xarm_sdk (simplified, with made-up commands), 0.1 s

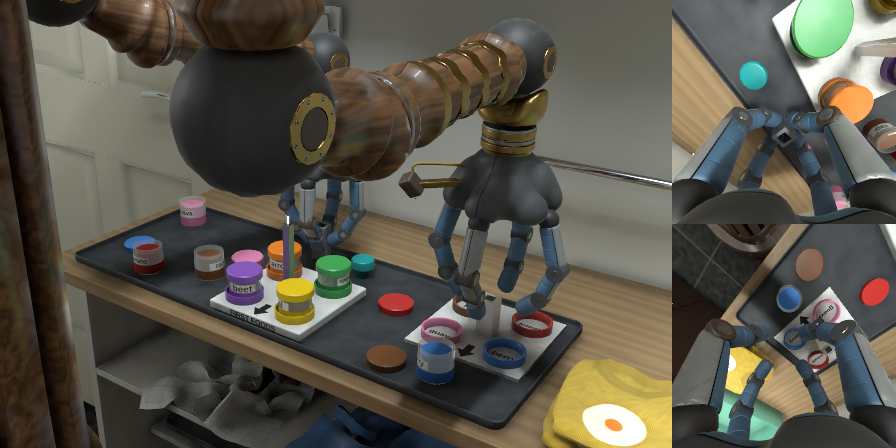R 483 -280 122, 0 0 -100, 100 -9 0, 62, tips 0 -41 179, 41 0 179, 0 41 178, -41 0 179. L 649 62 54, 0 0 -100, -98 -18 0, 18, tips 0 18 177, 18 0 177, -1 -19 177, -19 1 177. Base. Camera -342 -539 571, 80 46 -39, 50 -86 1
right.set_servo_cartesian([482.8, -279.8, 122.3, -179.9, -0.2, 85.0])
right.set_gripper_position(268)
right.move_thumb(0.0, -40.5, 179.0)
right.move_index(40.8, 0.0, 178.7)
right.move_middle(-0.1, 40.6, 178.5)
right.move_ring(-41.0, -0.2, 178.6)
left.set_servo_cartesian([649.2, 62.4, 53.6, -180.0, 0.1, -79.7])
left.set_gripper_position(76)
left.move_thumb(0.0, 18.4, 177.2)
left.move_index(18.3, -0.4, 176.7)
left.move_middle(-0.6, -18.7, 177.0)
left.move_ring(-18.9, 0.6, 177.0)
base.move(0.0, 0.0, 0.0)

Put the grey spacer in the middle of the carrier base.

right.set_servo_cartesian([482.6, -279.7, 122.5, -179.9, -0.1, 85.0])
right.set_gripper_position(266)
right.move_thumb(0.0, -39.9, 179.1)
right.move_index(40.9, 0.0, 178.6)
right.move_middle(0.0, 40.1, 178.6)
right.move_ring(-41.1, -0.2, 178.5)
left.set_servo_cartesian([647.8, 62.5, 82.9, -180.0, 0.2, -80.4])
left.set_gripper_position(13)
left.move_thumb(0.0, -1.6, 165.2)
left.move_index(-10.7, 0.5, 157.7)
left.move_middle(-0.2, 10.9, 156.3)
left.move_ring(10.9, -0.1, 156.7)
